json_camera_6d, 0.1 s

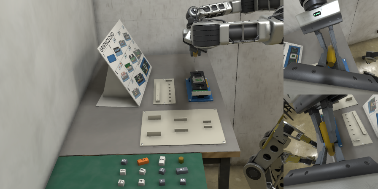R 255 -195 1641, 2 95 -30, -100 4 8, 25. L 252 -203 1606, 8 29 95, 87 45 -21, 22. Base. Camera 722, -7 -89 -46
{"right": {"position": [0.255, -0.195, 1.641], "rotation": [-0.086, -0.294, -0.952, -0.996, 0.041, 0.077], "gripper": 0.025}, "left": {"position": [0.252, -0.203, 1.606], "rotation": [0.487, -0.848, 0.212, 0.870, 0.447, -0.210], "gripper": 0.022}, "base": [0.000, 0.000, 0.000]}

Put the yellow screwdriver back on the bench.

{"right": {"position": [0.255, -0.195, 1.641], "rotation": [-0.087, -0.294, -0.952, -0.996, 0.039, 0.079], "gripper": 0.000}, "left": {"position": [0.253, -0.204, 1.606], "rotation": [0.486, -0.848, 0.210, 0.870, 0.446, -0.211], "gripper": 0.041}, "base": [0.000, 0.000, 0.000]}
